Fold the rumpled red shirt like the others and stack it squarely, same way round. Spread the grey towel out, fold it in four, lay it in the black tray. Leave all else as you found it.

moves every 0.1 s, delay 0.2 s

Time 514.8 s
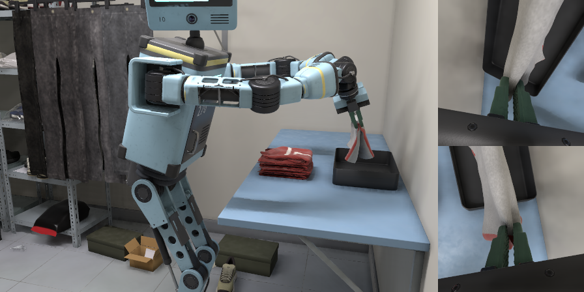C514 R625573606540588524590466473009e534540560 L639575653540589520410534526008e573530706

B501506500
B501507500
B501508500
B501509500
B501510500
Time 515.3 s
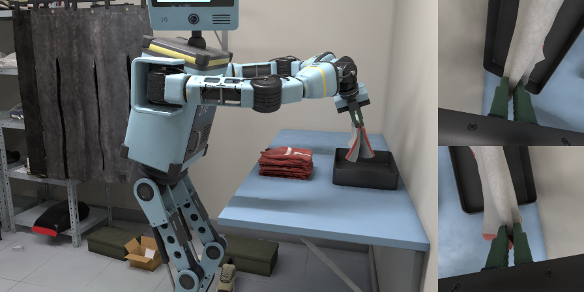C514 R626573609540588524590466473009e536539563 L640574656540589520410534526008e575530708

B501510500
B502510500
B502510500
B501510500
B501510500
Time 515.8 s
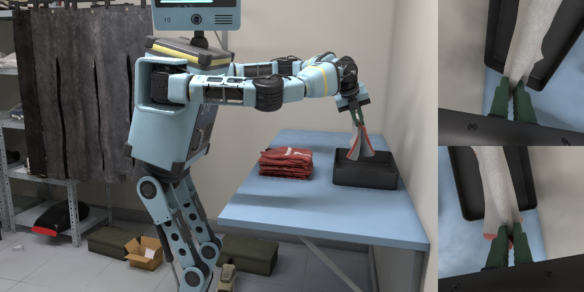C514 R628573614541588524590466473009e538539569 L643574661540589520410534526008e577530714

B502510500
B502511500
B501511500
B501510500
B502510501
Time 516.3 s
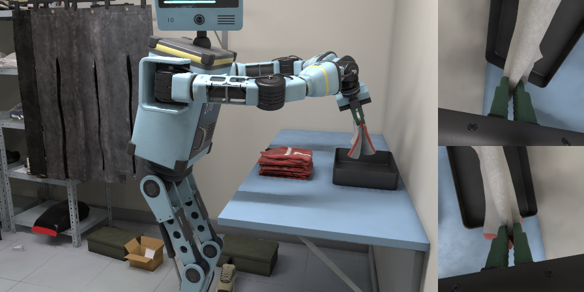C514 R631573619540588524590466473009e541539574 L645574667540589520410534526008e580530719

B502510501
B501509500
B501508500
B501508500
B501507500
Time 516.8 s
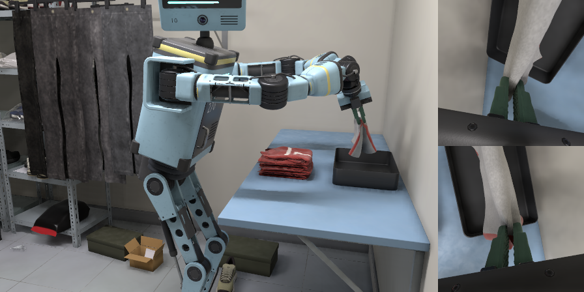C514 R634573624540588524590466473009e543540579 L648575672540589520410534526008e582530724

B501507500
B501506500
B501505500
B501504500
B500504500
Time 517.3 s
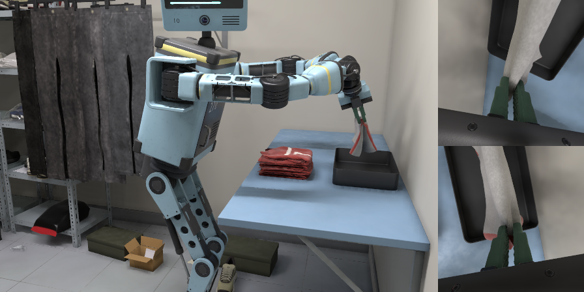C514 R635573628540588524590466474009e545539582 L649574675540589520410534526008e583530727

hold
B500502500
hold
hold
hold
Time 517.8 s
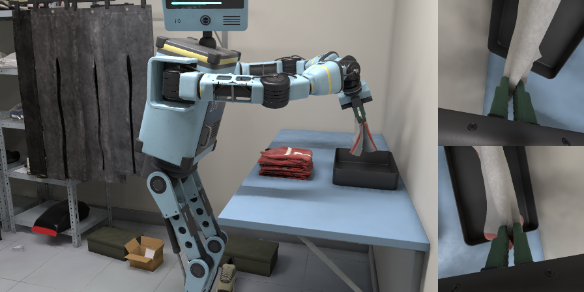C514 R635573629541588524590466474009e545539583 L649574677540589520410534526008e584530729

hold
R500500500500500500500
R500500500 L500500500
hold
hold
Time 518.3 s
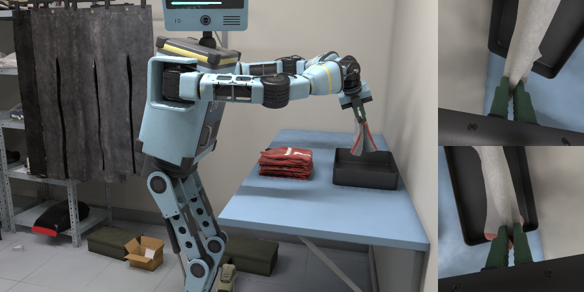C514 R636573629540588525590466474009e545539584 L649574677540589520410534526008e584530729

hold
hold
hold
hold
hold
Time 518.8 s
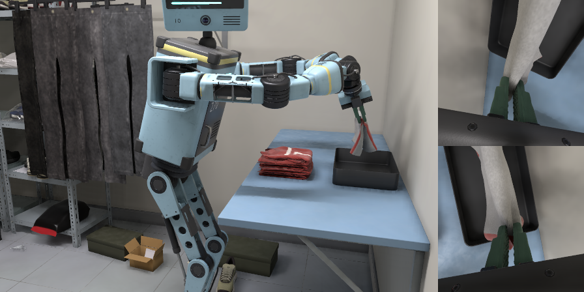C514 R636573629540588525590466473009e545540583 L649574676540589520410534526008e584530729

hold
R500500500 L500500500
hold
hold
hold
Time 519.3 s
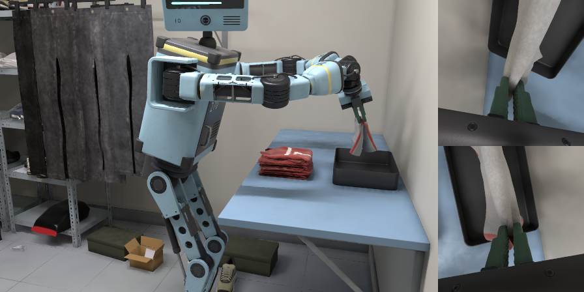C514 R636573629540588525590466473009e545540584 L650574676540589520410534526008e584530729

hold
hold
R502501500499500498500 L503501500499500498500
R506502500499500495500 L506502500499500496500
R509504500498500493500 L509504500498500493500
R512504499497500491500 L512505499498500491500
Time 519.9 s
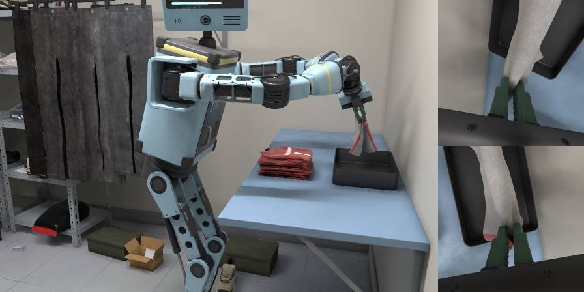C514 R636574630542587524589464473009e545540583 L650575676542589520411536526008e584531729

R513505499496499491500 L513506499497500490500
R512506499497499491500 L513506499497500491500
R512508500497500491500 L512507499497500491500
R512508499497500491500 L512508499498500491500
R512508499497500491500 L512509499498500491500
